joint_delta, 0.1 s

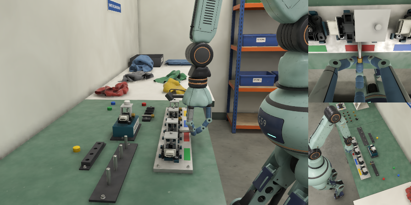R joints 0 28 135 2 8 133, 321 -1 34, 1 0 -100, -71 -70 -1, 7, tips 0 -14 146, 13 8 146, -4 3 142. Torso joints 278. Base. Camera 576 793 364, -14 -95 -27, -99 15 -2

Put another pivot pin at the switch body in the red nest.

R501504493501503498493t500511495i490486493m502499499
